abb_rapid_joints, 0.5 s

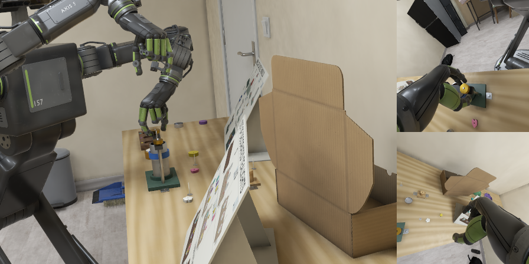R joints 108 18 -75 73 73 -91 39, 583 -58 352, -1 -11 -99, 97 22 -3, 39, tips 15 10 125, 15 83 125, 6 44 74, -10 41 66, -22 39 59. L joints 100 49 -101 106 125 -62 -56, 407 123 142, 1 1 -100, 22 98 1, 36, tips 16 -22 124, 24 -73 126, 6 -73 126, -10 -41 61, -21 -39 56. Torso joints 391. Base. Camera 1442 -1027 525, -59 77 -25, 81 58 -10
T_ROB_R: MoveAbsJ [108.0,17.6,-75.2,72.6,72.9,-91.3,38.5], vmax, fine, tool0;
T_ROB_R: g_MoveTo 38.8;
T_ROB_R: Set_thumb [15.0,9.7,124.7];
T_ROB_R: Set_index [14.9,83.3,125.4];
T_ROB_R: Set_middle [6.2,43.8,74.1];
T_ROB_R: Set_ring [-9.8,40.6,65.9];
T_ROB_R: Set_little [-21.6,39.5,59.4];
T_ROB_L: MoveAbsJ [100.4,49.3,-101.5,105.7,124.9,-61.5,-56.0], vmax, fine, tool0;
T_ROB_L: g_MoveTo 36.3;
T_ROB_L: Set_thumb [15.5,-21.5,124.0];
T_ROB_L: Set_index [24.4,-72.8,125.5];
T_ROB_L: Set_middle [5.8,-72.8,125.7];
T_ROB_L: Set_ring [-9.6,-40.8,61.3];
T_ROB_L: Set_little [-21.5,-38.9,56.1];
Set_torso [390.6];
Set_base [0.0,0.0,0.0];

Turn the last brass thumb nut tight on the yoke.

T_ROB_R: MoveAbsJ [108.1,17.4,-75.2,72.3,72.9,-91.3,38.3], vmax, fine, tool0;
T_ROB_R: g_MoveTo 39.0;
T_ROB_R: Set_thumb [14.8,9.6,124.8];
T_ROB_R: Set_index [15.0,83.8,125.4];
T_ROB_R: Set_middle [6.3,43.9,74.2];
T_ROB_R: Set_ring [-9.8,40.5,65.7];
T_ROB_R: Set_little [-21.3,39.4,58.8];
T_ROB_L: MoveAbsJ [115.0,54.8,-117.3,124.3,91.0,-40.1,11.4], vmax, fine, tool0;
T_ROB_L: g_MoveTo 36.5;
T_ROB_L: Set_thumb [15.3,-21.3,124.0];
T_ROB_L: Set_index [24.3,-72.6,125.5];
T_ROB_L: Set_middle [5.8,-72.6,125.8];
T_ROB_L: Set_ring [-9.7,-39.3,65.2];
T_ROB_L: Set_little [-20.7,-38.9,59.7];
Set_torso [389.2];
Set_base [0.0,-0.3,0.0];
